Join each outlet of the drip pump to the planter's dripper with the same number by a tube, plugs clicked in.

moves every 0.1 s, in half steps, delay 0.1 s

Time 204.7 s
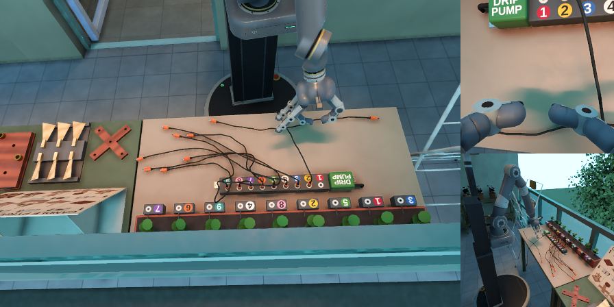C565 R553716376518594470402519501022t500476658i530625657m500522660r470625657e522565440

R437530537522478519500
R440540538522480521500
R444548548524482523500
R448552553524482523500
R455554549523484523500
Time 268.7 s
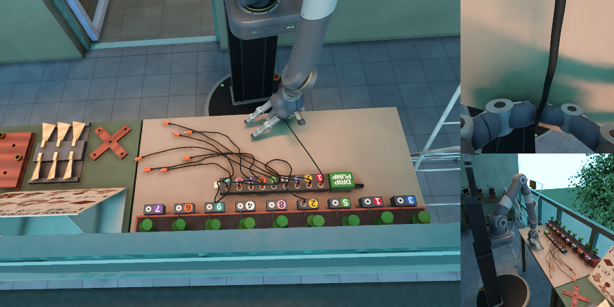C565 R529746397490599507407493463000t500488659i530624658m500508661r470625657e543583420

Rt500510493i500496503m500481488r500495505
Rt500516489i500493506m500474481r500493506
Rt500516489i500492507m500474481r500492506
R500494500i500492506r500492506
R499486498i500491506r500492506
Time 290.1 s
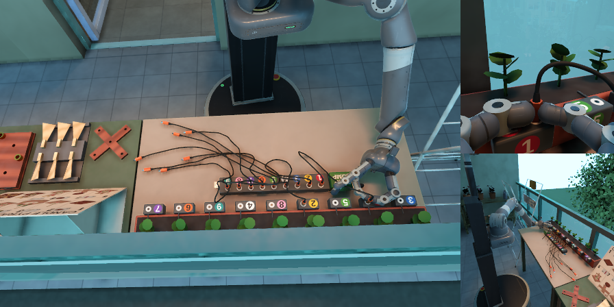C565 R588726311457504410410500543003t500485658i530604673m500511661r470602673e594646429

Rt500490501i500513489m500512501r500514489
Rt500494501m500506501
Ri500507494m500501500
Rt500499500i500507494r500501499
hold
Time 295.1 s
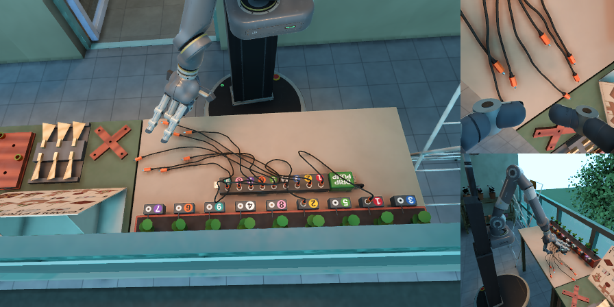C565 R439711383469592475457463418023t500476658i530625657m500522660r470622659e499565439

R423532555530488505500
R433556538528488505500
R448574524528488505500
R468580510526488504500
R486576504519490503500
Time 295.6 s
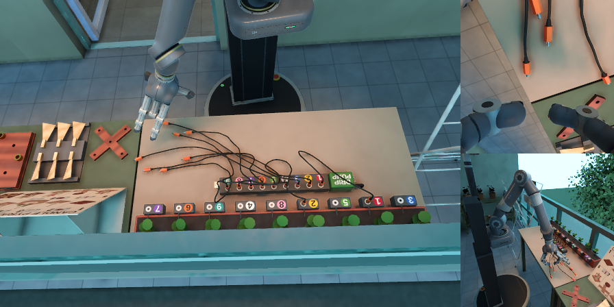C565 R420723397468595497469486406023t500476658i530625657m500522660r470622659e488575426

R498560501513494503500
R502544499509496502500
R501532498504496501500
R500524500
R500512500
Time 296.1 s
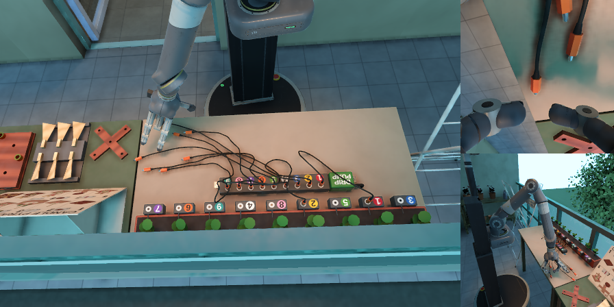C565 R418739398467594507475498403023t500476658i530625657m500522660r470622659e486588411

hold
hold
hold
R500508500
R502518499
R501526498500502500500
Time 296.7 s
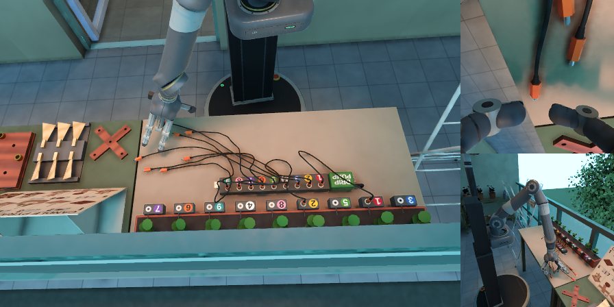C565 R418741398467594507475498403023t500476658i530625657m500522660r470622659e485589409

R501530496
R501528498500502500500
R502522499
R500516500
R500510500
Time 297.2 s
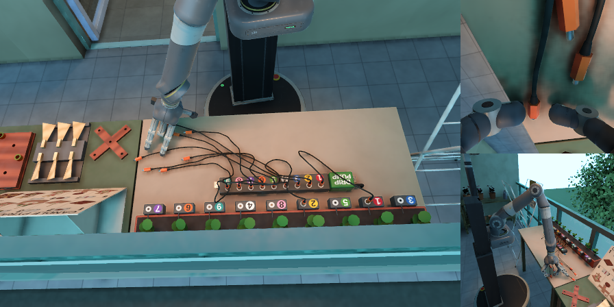C565 R418748397467594507474498404023t500476658i530625657m500522660r470622659e484595405

R500506500
Ri500498502
R500504500502500499500
Ri500497502
Rt500503501m500496500r500503498
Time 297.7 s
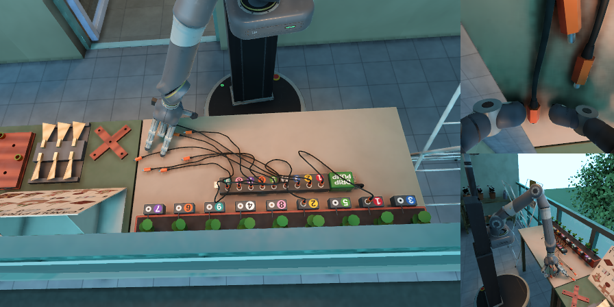C565 R418749397467594507473498404022t500476657i530627655m500522660r470622659e483596405

R500502500t500504501i500498502m500495500
R500500500m500495500
Rt500503500m500495500
Rt500503500m500495500
Rt500503500m500495500
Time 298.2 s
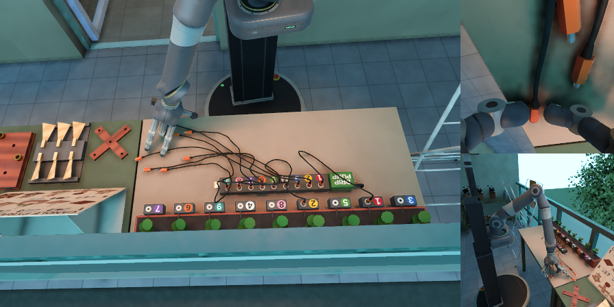C565 R418749397467594507473498404012t500480658i530626656m500516660r470624657e483595405

Rt500504500m500495500
Rt500504500m500495500
R500500500t500502499m500496498r500500501
R500494500t500503498i500497503m500494497r500496503
R500488500t500504497i500495504m500493496r500494505
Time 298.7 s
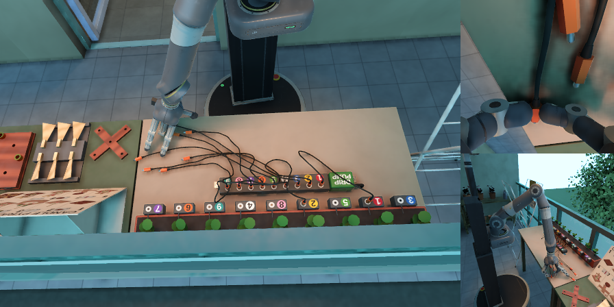C565 R418749397467594507473498404006t500483658i530626656m500512661r470625657e483595405

R502478501i500495504m500492496r500495504
R508470500498502499500t500505498i500495504m500492496r500499500
R518458499495504497500i500492506m500491495r500501499
R527446501493506496500t500506497i500492506m500490495r500500499
R542436502488510495500i500492506m500489494r500499500
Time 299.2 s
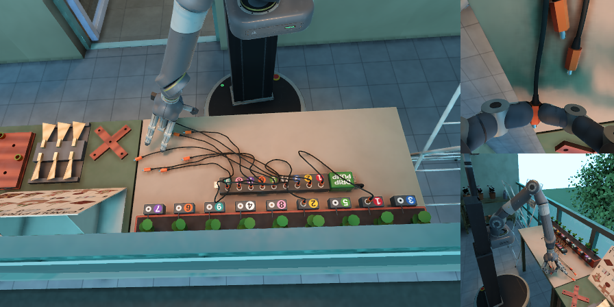C565 R421740397469595505472496404004t500483658i530616664m500511660r470613667e485589410

R552428501483512492500t500507497i500492505
R559424497479514489500t500508496i500492505m500488493r500502498
R563422494479516489500m500487493r500505497
R564424483479516489500i500496502m500486492
R567430470478516487500t500509495i500499501r500507495
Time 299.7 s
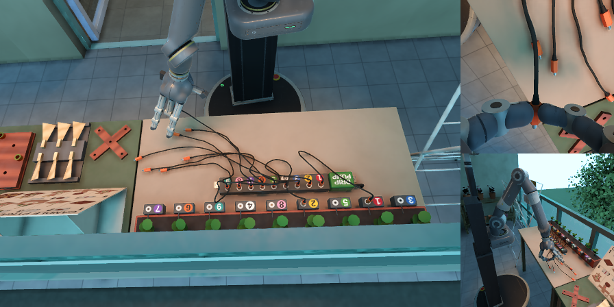C565 R435722396475597493460483410003t500484658i530606670m500511660r470607671e492570432

R568444458478516487500i500501500m500485491
R570456445479516489500m500484490
R574470435480514489500t500510494
R578482434480512489500i500500499m500483489
R579492436481512490500
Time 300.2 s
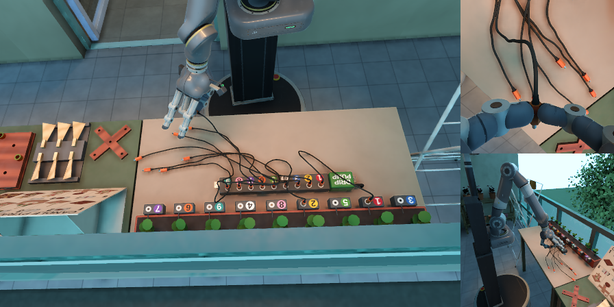C565 R457707381483595474444469423003t500484658i530606671m500511660r470610669e500562448

R581496438481512490500t500511493i500499500m500482488r500503498
R586498442481512490500
R587498446481512490500t500512493i500498501m500480487r500502498
R591498452481512492500
R594498455483512492500t500513492i500497502m500479486r500499500
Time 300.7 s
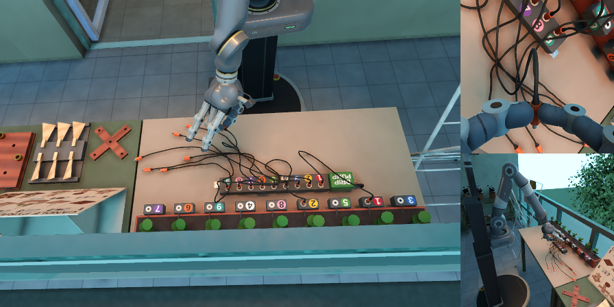C565 R480706365487591460432462437003t500484658i530604671m500511660r470612667e506562446

R597496460483510492500m500478485r500495503
R596496465481510492500t500514492i500497502r500493505
R600496470481510492500t500514491m500477484r500492505
R601498476483512492500
R602498480483512492500t500515491i500497501m500476483r500498501
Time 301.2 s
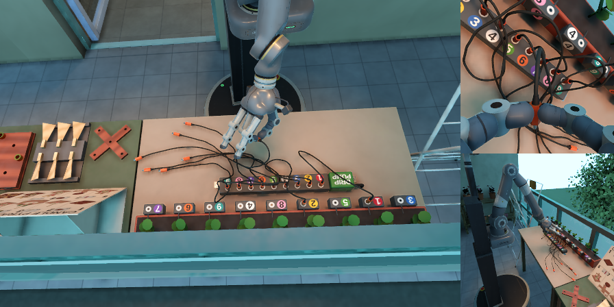C565 R508705354488584447423459452003t500484658i530601673m500511660r470605672e520563444

R601498484481510492500t500515490m500475482r500497501
R603496490481512490500
R604496496481512490500t500516490i500498501m500474481r500496502
R606498501479514491500i500498501r500495502
R603498508477516490500
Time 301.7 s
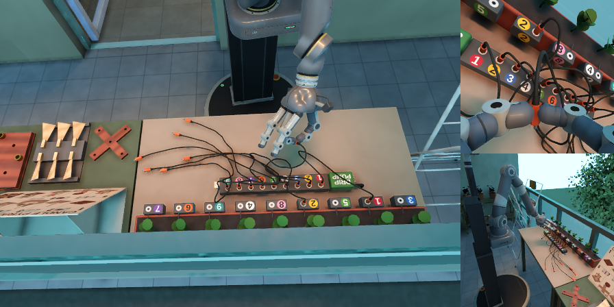C565 R536704351487575435415458469003t500484658i530598674m500511660r470600674e537566444

R601498515474516488500t500517489i500498501m500473480r500496502
R598498518472518487500
R596498510472518487500
R597498498472518489500
R597498485474518488500e575548501
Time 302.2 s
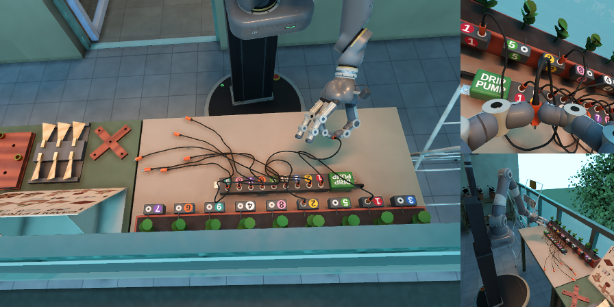C565 R564703354482558421407465495003t500484658i530596675m500511660r470596676e555573447

R599498474474516488500
R599498468477516490500
R599498466477516490500
R598500462477514490500
R594504457477514490500
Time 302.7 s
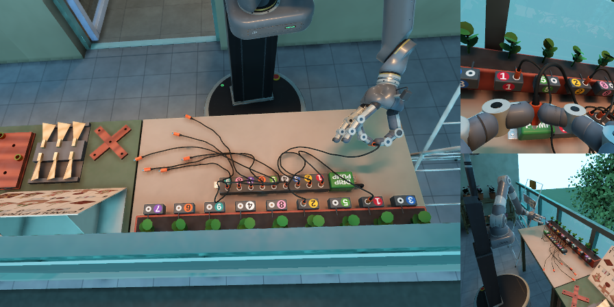C565 R589703347474543413405475516003t500484658i530596676m500511660r470595676e576589448

R583514445479514489500
R569526432479514491500
R548534421477512491500
R530540418477512490500
R515540424481510490500
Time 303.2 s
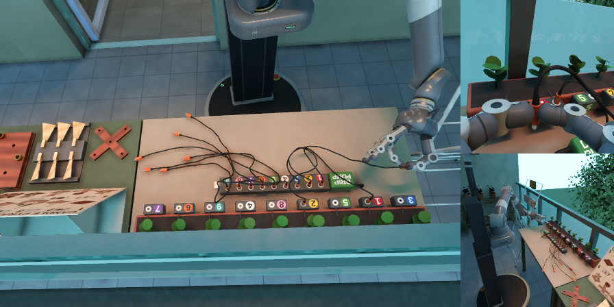C565 R610708330464527411407489534003t500484658i530596676m500511660r470595676e591615441

R503536433486506493500
R499528447488504495500
R498520461493502498500
R499514473
R500508484
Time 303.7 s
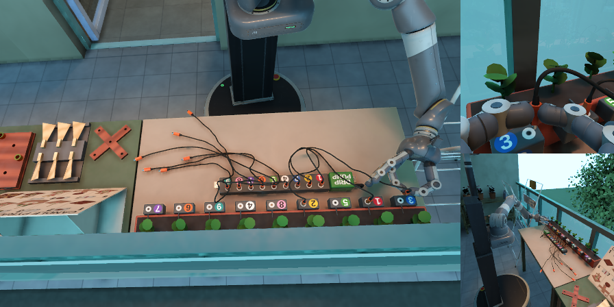C565 R612717313458518411410499543003t500484658i530596676m500511660r470595676e594638431

R500502492
hold
R498500499
hold
hold
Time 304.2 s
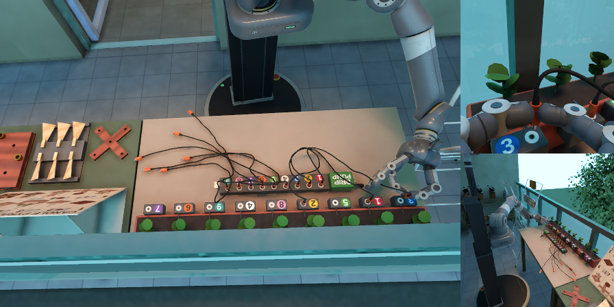C565 R612718312458518411409499542003t500484658i530596676m500511660r470595676e593640430

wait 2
R502508499492500502500
R501516498485500506500
R503520497484500508500
R502518499484500508500
R501514502
